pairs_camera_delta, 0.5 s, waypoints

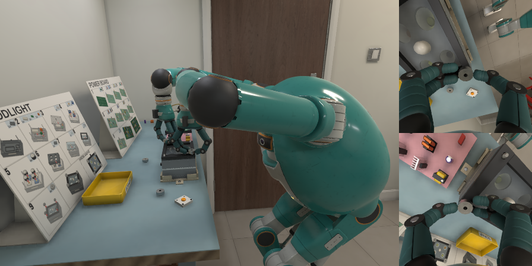R -124 36 873, 4 96 28, 68 18 -71, 25, tips 0 -21 130, 12 20 131, -12 21 131. L -25 67 755, 4 96 29, 92 7 -38, 25, tips 0 22 130, 12 -20 131, -12 -20 130. Base. Camera 365, -3 -96 -28

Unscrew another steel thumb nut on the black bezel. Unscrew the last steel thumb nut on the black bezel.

R: position x=+0 y=+0 z=+0 rotation rx=+1.6 ry=+40.7 rz=+12.0 thumb thumb_x=+0 thumb_y=+0 thumb_z=+0 index index_x=+0 index_y=+0 index_z=+0 middle middle_x=+0 middle_y=-1 middle_z=+0 | L: position x=-1 y=-1 z=-1 rotation rx=+1.8 ry=+39.7 rz=+11.9 grip=-1 thumb thumb_x=+0 thumb_y=+0 thumb_z=+0 index index_x=+0 index_y=+0 index_z=+0 middle middle_x=+0 middle_y=+0 middle_z=+0 | base forward=+0 left=+0 turn_left=+0.0
